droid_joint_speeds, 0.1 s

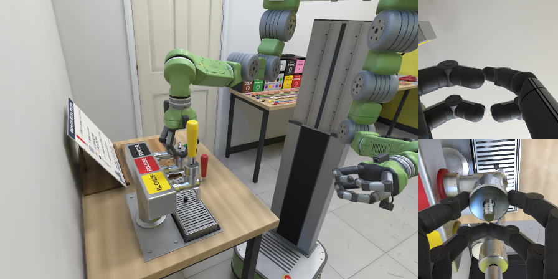R joints -6 21 63 17 134 127 -20, 617 -147 242, 0 0 -100, -94 33 0, 33, tips 18 -24 146, 18 26 146, -18 4 139, -18 -5 140. L joints 40 -6 -10 125 93 -79 -152, 522 282 293, 92 -36 -16, 40 85 35, 0, tips 0 0 147, 18 -11 108, -18 -11 108, -18 11 108. Torso joints 837. Base. Camera 1010 352 605, -64 -62 -45, -71 70 4

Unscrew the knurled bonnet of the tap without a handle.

[0.02, -0.24, 0.19, 0.11, -0.03, 0.09, -2.11, 0.85, 0.000, 0.000, 0.000, 0.000, 0.000, 0.000, 0.000, 0.000, 0.000, 0.000, 0.000, 0.000, 0.00, 0.00, -0.01, -0.01, 0.01, 0.00, -0.02, 1.00, 0.000, 0.000, 0.000, 0.000, 0.000, 0.000, 0.000, 0.000, 0.000, 0.000, 0.000, 0.000, 0.006, 0.000, 0.000, 0.00]
